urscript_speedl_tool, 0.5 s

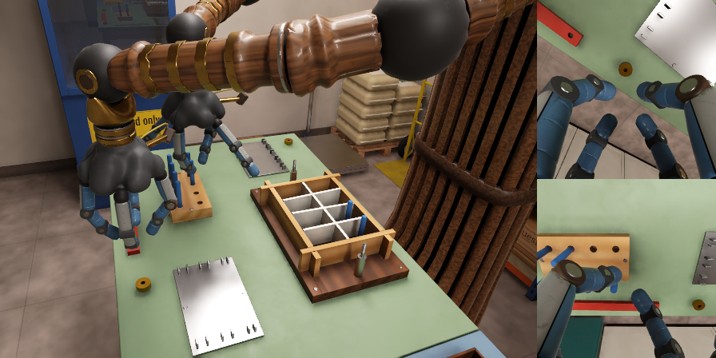R -143 463 792, 1 100 1, -41 1 -91, 24, tips 0 -22 179, 146 0 158, 0 22 179, -146 0 158. L -221 468 555, 1 100 0, 97 -1 23, 41, tips 0 30 179, 31 0 179, 0 -30 179, -31 0 179. Base. Camera 1475, 3 53 84, 100 -5 0

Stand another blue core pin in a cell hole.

speedl(in_tool([-0.084, 0.025, 0.048, 0.00, 0.00, 0.00]), a=5) # right
rq_move(223) # right
set_thumb([0.000, 0.000, 0.000]) # right
set_index([0.000, 0.000, 0.000]) # right
set_middle([0.000, 0.000, 0.000]) # right
set_ring([0.000, 0.000, 0.000]) # right
speedl(in_tool([0.000, 0.000, 0.000, 0.00, 0.00, 0.00]), a=5) # left
rq_move(201) # left
set_thumb([0.000, 0.000, 0.000]) # left
set_index([0.000, 0.000, 0.000]) # left
set_middle([0.000, 0.000, 0.000]) # left
set_ring([0.000, 0.000, 0.000]) # left
set_base([0.000, 0.000, 0.000])
